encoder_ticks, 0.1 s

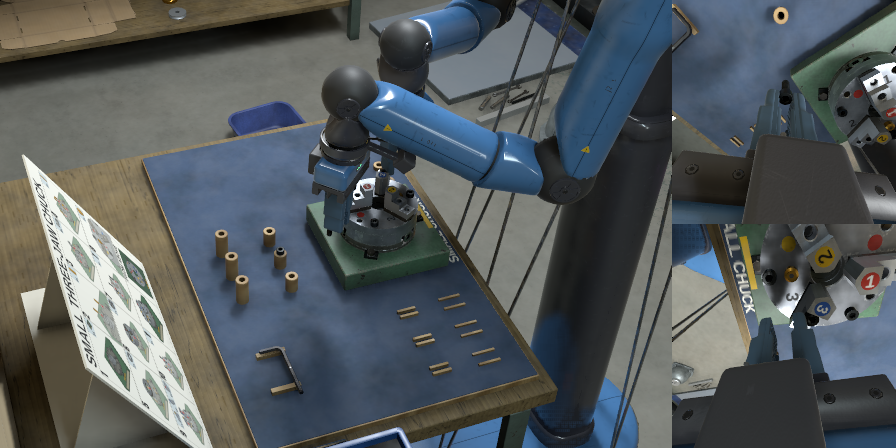R joints -39 -15 126 0 -112 -56, 266 -62 139, -1 -1 -100, 100 9 -2, 19. L joints -23 4 112 0 -114 -21, 417 67 168, 4 -2 -100, -70 -71 -1, 11. Torso joints 828. Base. Camera 891 1209 1250, -29 -69 -66, -94 35 4
1602,1872,3486,2049,772,1414,19,1782,2092,3326,2050,749,1805,11,828,0,0,2048

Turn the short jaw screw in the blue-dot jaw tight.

1578,1893,3469,2046,777,1437,20,1790,2093,3323,2053,751,1799,0,828,0,0,2048
